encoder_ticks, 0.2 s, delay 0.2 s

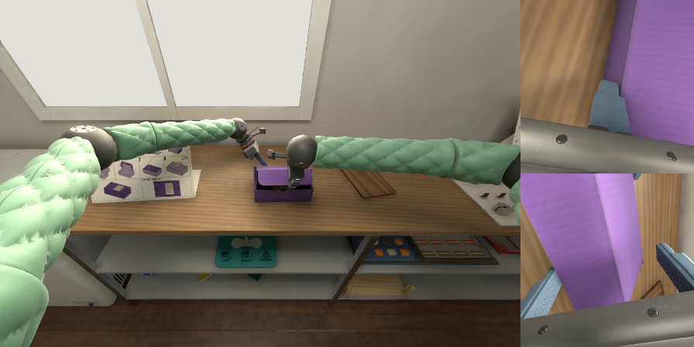R joints 82 45 -93 122 45 -79 -8, 746 -116 981, 57 2 -82, 82 2 57, 110. L joints 83 24 -100 71 125 -60 -51, 898 -22 889, -18 -58 -80, -97 -3 24, 0. Torso joints 711. Base. Head 0 40. Camera 151 -1 1479, 76 0 -65, 0 -100 0
2983,2557,986,3440,2563,1153,1951,110,2992,2325,905,2861,3468,1370,1467,0,711,0,0,2048,2047,2504

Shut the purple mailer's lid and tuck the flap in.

2996,2559,997,3445,2582,1142,1946,110,2992,2325,905,2861,3468,1371,1467,0,712,0,0,2048,2049,2504
